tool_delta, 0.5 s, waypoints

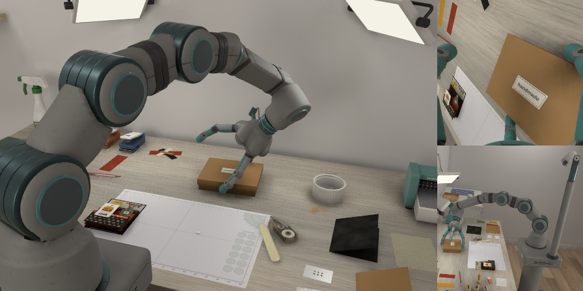R 21 596 1130, -62 74 25, 68 67 -29, 178, tips 0 -98 179, 85 50 179, -85 50 179. Camera 1408, 0 43 90, 100 -1 0

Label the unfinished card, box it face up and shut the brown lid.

R483456452500500500507t500493500i506504500m494503500
